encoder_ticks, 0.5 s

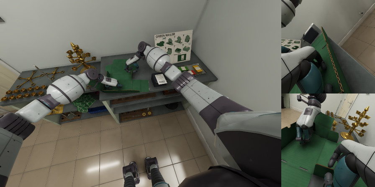R joints 68 19 -42 55 77 -78 -54, 817 -98 59, -16 4 -99, 29 96 -1, 7, tips 24 38 133, 26 77 135, 8 54 93. L joints 67 38 -70 83 92 -52 -75, 713 85 2, 25 -6 -97, 15 99 -2, 27, tips 24 -25 132, 25 -91 133, 9 -54 93. Torso joints 530. Base. Camera 141 -17 694, 54 -13 -83, -24 -97 0
2817,2265,1573,2675,2926,1162,1436,7,24,38,133,26,77,135,8,54,93,2805,2477,1255,2991,3095,1460,1200,27,24,-25,132,25,-91,133,9,-54,93,530,0,0,2048

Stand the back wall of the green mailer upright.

2819,2259,1573,2657,2924,1168,1424,0,24,44,133,27,68,135,8,55,93,2803,2470,1253,2979,3093,1462,1191,29,24,-24,135,25,-92,136,9,-54,93,528,0,0,2048
